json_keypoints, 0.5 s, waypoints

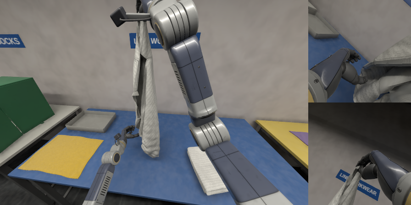R 579 105 827, 88 40 -27, 24 11 96, 0, tips 11 52 119, 21 58 126, 3 61 126, -12 53 122, -28 54 109. L 626 188 219, 69 -69 -22, -71 -71 0, 65, tips 15 -7 125, 21 -86 125, 4 -86 125, -12 -88 121, -28 -89 109. Base. Head 6 30. Camera 124 11 746, 86 9 -50, 10 -99 0
{"right": {"points": [473.8, 56.6, 859.4, 576.6, 103.6, 817.8, 581.5, 105.7, 837.1], "thumb": [11.0, 52.5, 118.5], "index": [21.2, 58.1, 125.6], "middle": [3.1, 61.0, 125.9], "ring": [-12.4, 53.0, 121.6], "little": [-27.9, 54.2, 109.2]}, "left": {"points": [543.9, 270.5, 245.9, 596.5, 157.8, 219.2, 656.5, 217.5, 219.6], "thumb": [15.0, -6.8, 124.6], "index": [20.8, -86.4, 125.5], "middle": [4.0, -86.5, 125.2], "ring": [-12.1, -87.5, 121.4], "little": [-27.7, -89.0, 109.3]}, "base": [0.0, 0.0, 0.000], "head": [0.105, 0.525]}

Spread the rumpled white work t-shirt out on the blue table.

{"right": {"points": [473.4, 56.6, 859.5, 576.3, 103.6, 818.1, 581.1, 105.7, 837.3], "thumb": [20.8, 78.9, 100.8], "index": [19.7, 33.0, 113.5], "middle": [4.8, 47.7, 119.6], "ring": [-12.1, 52.5, 121.2]}, "left": {"points": [572.0, 251.9, 247.4, 615.8, 135.8, 219.0, 680.1, 191.2, 218.6], "thumb": [15.1, -6.5, 124.6], "index": [20.7, -86.6, 125.5], "ring": [-12.1, -87.3, 121.4], "little": [-27.7, -90.2, 109.2]}, "base": [0.0, 0.1, 0.000]}
